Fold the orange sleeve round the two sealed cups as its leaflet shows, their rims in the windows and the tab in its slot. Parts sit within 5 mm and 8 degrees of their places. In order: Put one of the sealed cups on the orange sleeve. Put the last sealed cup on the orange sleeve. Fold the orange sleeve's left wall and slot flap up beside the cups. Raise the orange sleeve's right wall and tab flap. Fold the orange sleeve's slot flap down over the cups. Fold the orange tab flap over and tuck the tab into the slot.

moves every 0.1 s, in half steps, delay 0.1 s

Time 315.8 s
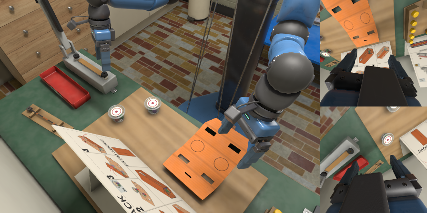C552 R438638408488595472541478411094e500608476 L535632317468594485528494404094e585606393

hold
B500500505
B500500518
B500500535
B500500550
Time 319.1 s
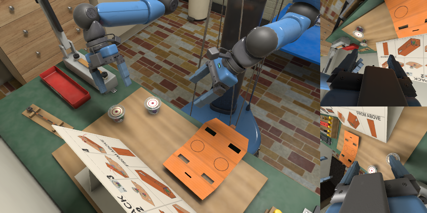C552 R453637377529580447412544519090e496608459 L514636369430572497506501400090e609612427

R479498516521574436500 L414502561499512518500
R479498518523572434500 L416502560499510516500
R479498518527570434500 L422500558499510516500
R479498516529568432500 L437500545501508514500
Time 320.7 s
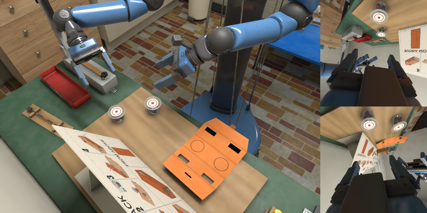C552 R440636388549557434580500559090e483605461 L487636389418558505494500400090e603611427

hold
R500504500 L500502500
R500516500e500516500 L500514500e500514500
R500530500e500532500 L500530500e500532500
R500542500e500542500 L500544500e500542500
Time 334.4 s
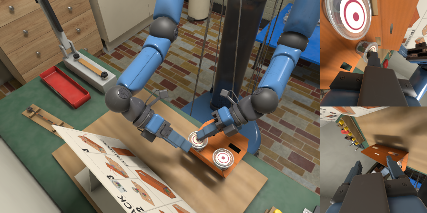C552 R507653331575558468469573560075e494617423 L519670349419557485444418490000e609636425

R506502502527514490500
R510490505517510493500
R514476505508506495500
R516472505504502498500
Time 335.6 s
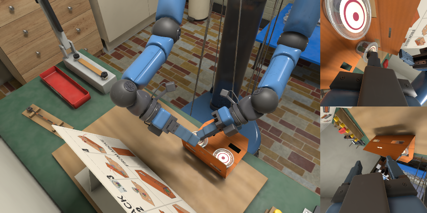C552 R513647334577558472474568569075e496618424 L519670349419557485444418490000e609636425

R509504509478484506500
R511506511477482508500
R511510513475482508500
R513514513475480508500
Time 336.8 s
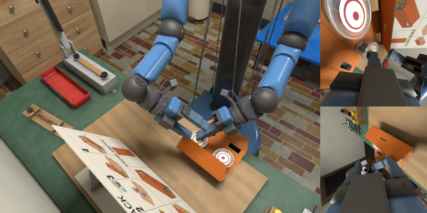C552 R518653342577558472445582517075e500625433 L519670349419557485444418490000e609636425

R489496483512510495500
R482486475521516492500
R478482470521516492460
R469476464512508495460
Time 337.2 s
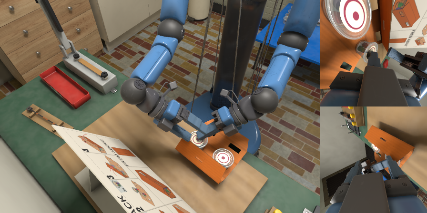C552 R517653340577557472448582525075e499623431 L519670349419557485444418490000e609636425

R463472461502502500460
R463480457
R469494458500500500460
R482500473500500500460
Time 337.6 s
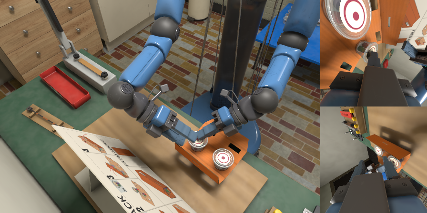C552 R510648331577557472451581530048e494616422 L519670349419557485444418490000e609636425

R493500492500500500466
R500500500
hold
hold
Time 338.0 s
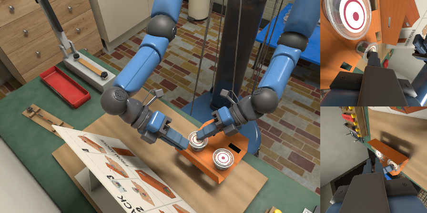C552 R507648328577557472451582531005e492612418 L519670349419557485444418490000e609636425

R500500500
hold
hold
R492520495494506498500
R483542489488514495500
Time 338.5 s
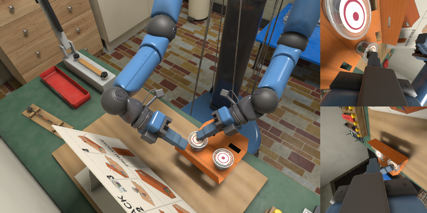C552 R507648328577557472451582530000e492612418 L519670349419557485444418490000e609636425

R483558487483522491500
R489564485479526492500
R503562488479526494500
R516550493482524495500
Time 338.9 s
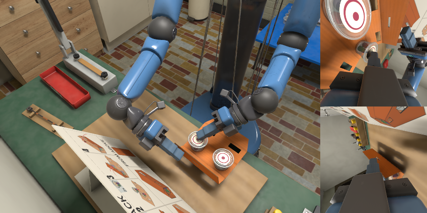C552 R504661325574547452461588526000e492617424 L519670349419557485444418490000e609636425

R525528506490514497500
R528510520496506498500
R528496526
R526492528
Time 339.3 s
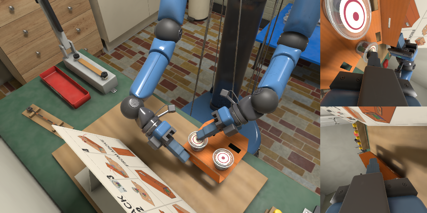C552 R509667327570542442465591523000e497624432 L519670349419557485444418490000e609636425

R524492524
R522498522 L502500500
R515500515 L502494500
R508502505500498500500 L504488502
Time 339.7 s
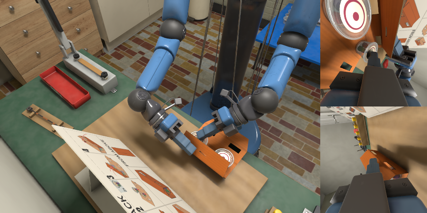C552 R514665332570542442465591523000e502628440 L519670349420557485443418489000e609636425

R509504507494496504500 L519482513
R515506515489494509500 L538480525500502500532
R519506519489492511500 L560470530496504502500
R517508517491492509500 L576462526492508505540
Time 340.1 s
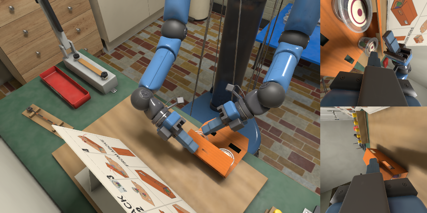C552 R517666334570542442460590517000e503630442 L525666352419557486443418490000e612637428

R513512513490494507500 L584468522494510504540
R509516507492496507500 L588478519496508506540
R504512504 L590494519501506508540
L586510518503504508527
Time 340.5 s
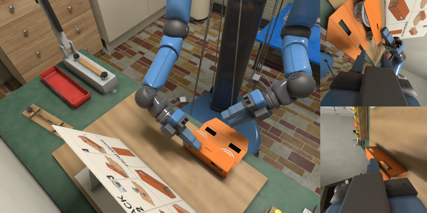C552 R519667337570542442455589510000e505631445 L544659357416553488447415497055e617637439

L567516513504502506500
L545516509504502504500
L522510504
L506504502
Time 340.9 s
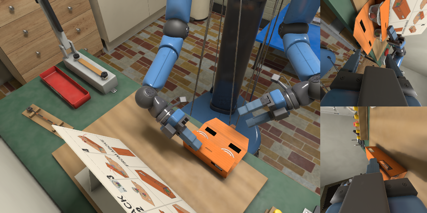C552 R519667337570542442455589510000e505631445 L557662360414550491450413495075e616637444

hold
hold
hold
L494520498
L488538497
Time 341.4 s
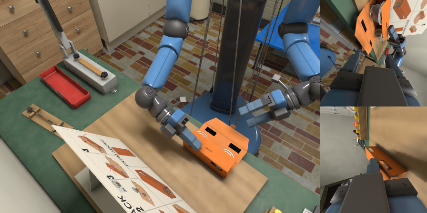C552 R519667337570541442455589510000e505631445 L558662360414550491450413495075e616636445

L484544497
L482542495
L474526496502498500500
L466506497
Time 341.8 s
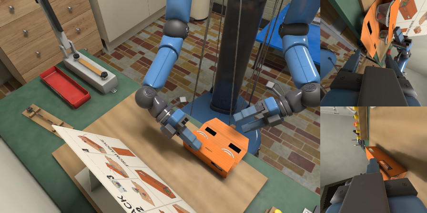C552 R519667337570541442455589510000e505631445 L554671360414550491450413495075e616637443

L465488495
L471474492498502500500
L479464492492508499500
L487460493486516497500
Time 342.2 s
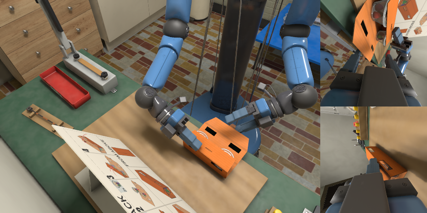C552 R519667337570541442455589510000e505631445 L547670359414550491450413495075e617637441

L492466495482524497500
L492474499480528498500
L494482498478528498500
L496488500478528498500
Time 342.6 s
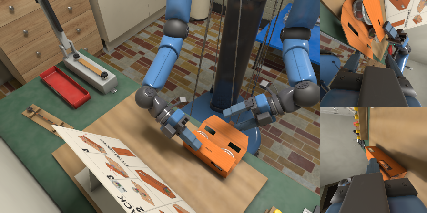C552 R519667337570541442455589510000e505631445 L545662358414551499449415515075e615637435

L496490500478528498500
L496492500478530498500
L496492498478530500500
L496494498480528500500
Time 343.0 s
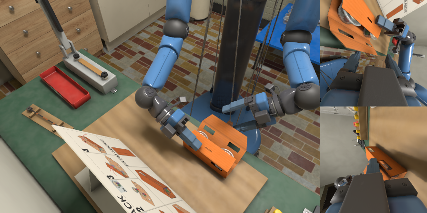C552 R519667337570541442455589510000e505631445 L544660358416554508454421540075e614637429

L494496500480528500500
L492496501478530502500
L488496499478530502500
L488496497478528502500
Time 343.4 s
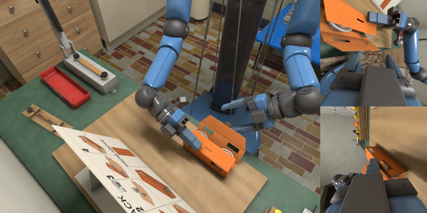C552 R519667337570541442455589510000e505631445 L543659358419555518465429561075e612636423

L486494495480528503500
L481488493480526503500
L482478495482520503500
L484470495484514505500
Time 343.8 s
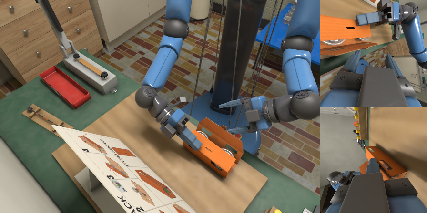C552 R519667337570541442455589510000e505631445 L540657357422557526481440578075e609635417

L483472493484512505500
L485480491486510505500
L492492495492506505500
L496498496498500502500
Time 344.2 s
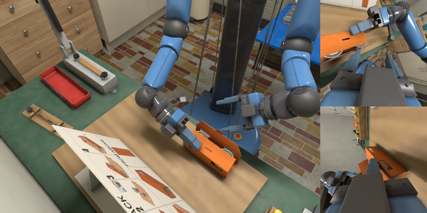C552 R519667337570541442455589510000e505631445 L536652356423558527491449586075e608634414

L496500496506496498500
L494500494512492495500
L492502495516488495500
L494502496518486495500
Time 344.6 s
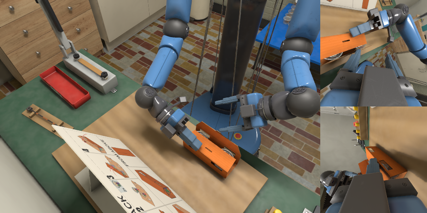C552 R519667337570541442455589510000e505631445 L535651355423558527489446584075e607634412

L496500498
L498500498504498498500
hold
L500500498500500500500
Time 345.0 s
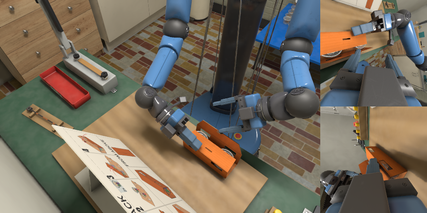C552 R519667337570541442455589510000e505631445 L534651355423558527482440578075e607634412

L502502502500498500500
L511506513508494497500
L522512526516488495500
L524518528523484492500
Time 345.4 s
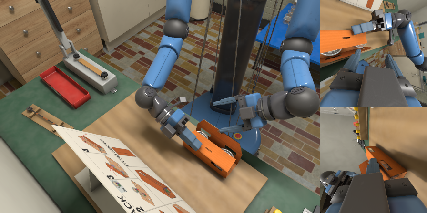C552 R519667337570541442455589510000e505631445 L535652356423558526480439576074e607634414

L522520526527482492500
L518524523527482492500
L513526517527482492500
L507524510527480492500
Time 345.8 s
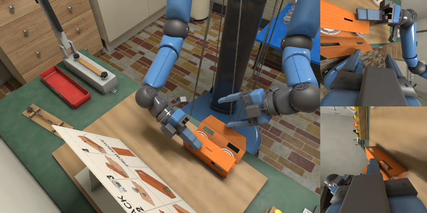C552 R519667337570542442455589510000e505631445 L541655362423558526467428561075e611636420

L502514506523484492500
L511496511506498500500
L522482520484512505500
L528492532475520508500
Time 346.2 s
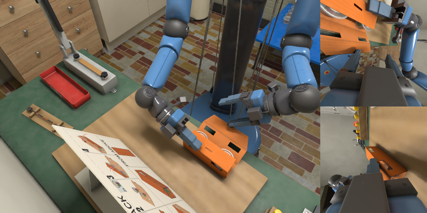C552 R519667337570541442455589510000e505631445 L543657365423558527460423550075e612637425

L527510538475520510500
L516512525484512507500
hold
hold
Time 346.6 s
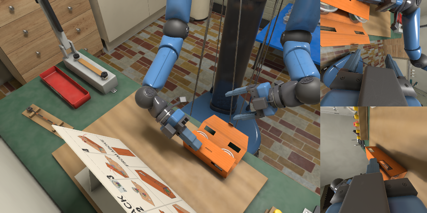C552 R519667337570541442455589510000e505631445 L548658371422557526470430564075e614637431

hold
hold
hold
L506522504490508503500
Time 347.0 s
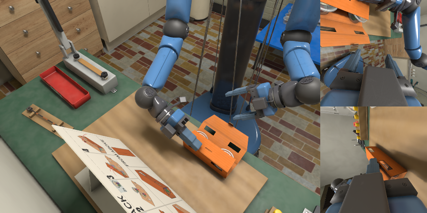C552 R519667337570541442455589510000e505631445 L548658371423557527470430565075e614637431

L510542505480514505500
L502540496481514507500
L491526481484512505500
L480502469488508503500
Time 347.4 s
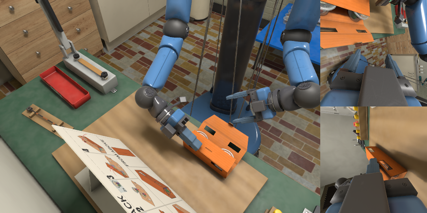C552 R519667337570541442455589510000e505631445 L549664371423557527478436574075e614637432

L471478464494504502500
L467466462
L465466463
L463470463498500500500
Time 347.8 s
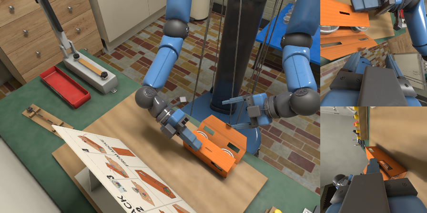C552 R519667337570541442455589510000e505631445 L542660363423557527483440578075e611636421

L465472465496502500500
L472476474496504500500
L481480485496504502500
L489486493500500502500
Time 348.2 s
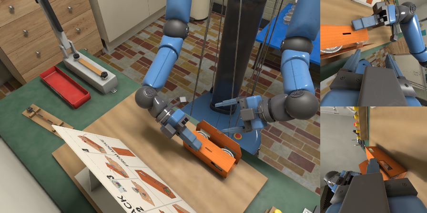C552 R519667337570541442455589510000e505631445 L536655357423558527484441579075e608635414

L494494494506494498500
L494498494514488495500
L491500493521484492500
L489502489525480492500
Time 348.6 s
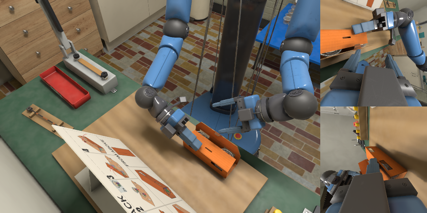C552 R519667337570541442455589510000e505631445 L534653355423558527480438576074e607634413

L487506485527480490500
L485508483527480490500
L480508477525482490500
L478506474523482492500
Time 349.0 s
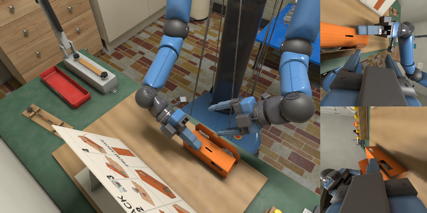C552 R519667337570541442455589510000e505631445 L531653352423557527466427559075e605633410

L478506474521484492500
L480508477518488495500
L480510477512492495500
L480512477508492497500
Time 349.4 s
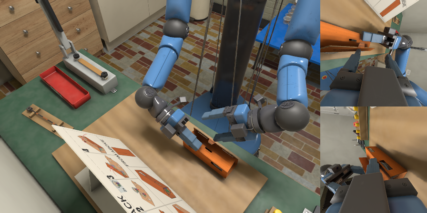C552 R519667337570541442455589510000e505631445 L526655347423557527456421542074e602631404

L482512477506494498500
L489508485504496500500
hold
L498500498
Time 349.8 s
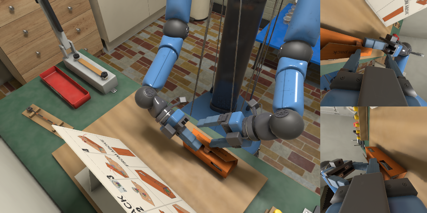C552 R519667337570542442455589510000e505631445 L523657343423558527452419535075e600629400

hold
L500500500496502500500
L504494506490508503500
L509488511483512507500
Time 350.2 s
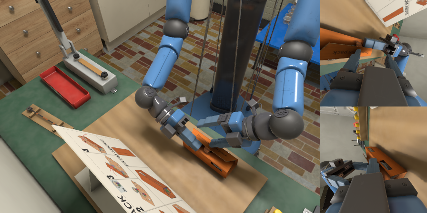C552 R519667337570541442455589510000e505631445 L523656344423558527453420538075e600629400

L513484515481514509500
L513482517481516507500
L513484517481516507500
L511486515481514507500
